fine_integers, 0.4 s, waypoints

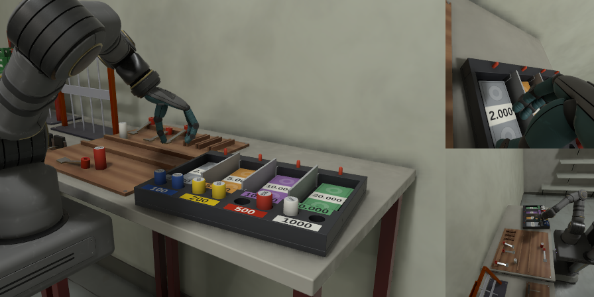R 367 -77 96, 1 -1 -100, 69 -73 1, 37, tips 12 15 104, 18 64 105, 3 65 105. Base. Camera -234 -670 324, 76 59 -29, 61 -79 -1
36681,-7659,9592,29090,11581,141,3706,1244,1465,10433,1773,6408,10542,336,6456,10540,0,0,0

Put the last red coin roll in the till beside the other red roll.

32969,8672,8735,29664,10211,149,3728,1256,1434,10437,1769,6414,10540,340,6462,10536,-5,-7,-1
